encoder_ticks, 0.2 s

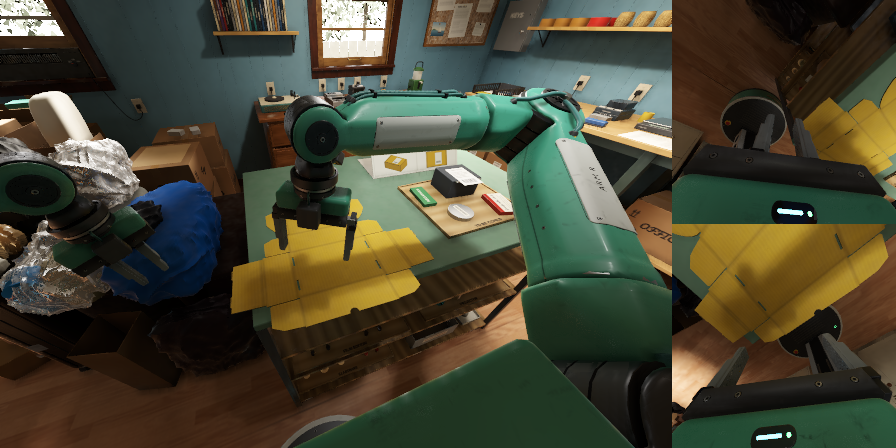R joints 109 37 -87 123 114 -89 118, 414 -88 180, -5 8 -100, -50 -86 -4, 110. L joints 123 53 -116 116 113 -73 86, 507 218 130, 1 -18 -98, 49 -86 16, 29. Torso joints 529. Base. Head -20 41. Camera 134 -28 488, 70 -26 -66, -34 -94 0
3291,2465,1055,3446,3343,1033,3385,110,3446,2646,723,3373,3333,1216,3028,29,529,0,0,2048,1820,2517

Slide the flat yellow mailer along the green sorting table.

3284,2502,1038,3471,3334,1060,3475,110,3416,2561,728,3327,3343,1301,3161,0,529,0,0,2048,1821,2517
